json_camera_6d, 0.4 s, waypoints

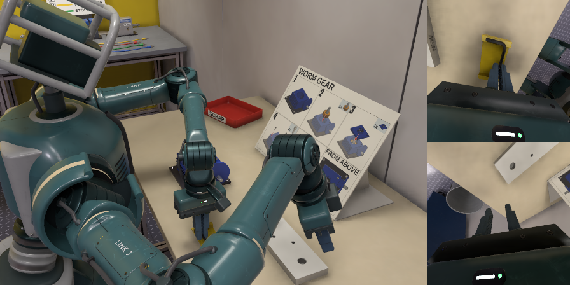R 202 171 761, 38 74 56, 2 -61 79, 28. L -29 212 985, 1 88 47, -92 19 -34, 5. Base. Camera 666, -2 -88 -47
{"right": {"position": [0.202, 0.171, 0.761], "rotation": [-0.926, 0.284, 0.247, 0.022, -0.614, 0.789], "gripper": 0.028}, "left": {"position": [-0.029, 0.212, 0.985], "rotation": [0.391, 0.432, -0.812, -0.920, 0.194, -0.340], "gripper": 0.005}, "base": [0.000, 0.000, 0.000]}

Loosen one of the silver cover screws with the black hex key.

{"right": {"position": [0.126, 0.106, 0.826], "rotation": [-0.981, 0.194, 0.018, -0.133, -0.733, 0.667], "gripper": 0.028}, "left": {"position": [-0.029, 0.138, 0.995], "rotation": [0.371, 0.159, -0.915, -0.920, 0.195, -0.340], "gripper": 0.000}, "base": [0.000, 0.000, 0.000]}
